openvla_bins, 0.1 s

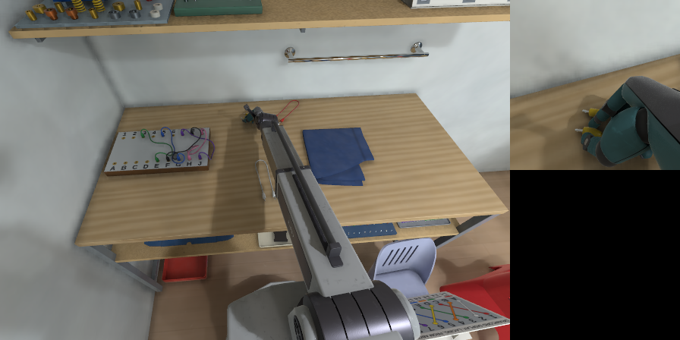R -44 -240 1133, -65 17 74, 45 -70 56, 0, tips 16 39 122, 16 62 122, 7 34 77, -8 30 70, -18 31 62. Base. Head -5 53. Camera 1606, 0 -60 -80

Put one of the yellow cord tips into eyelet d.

128 128 128 128 128 128 0 128 128 128 128 128 128 128 128 128 128 128 128 128 128 128 128 128 128 128 128
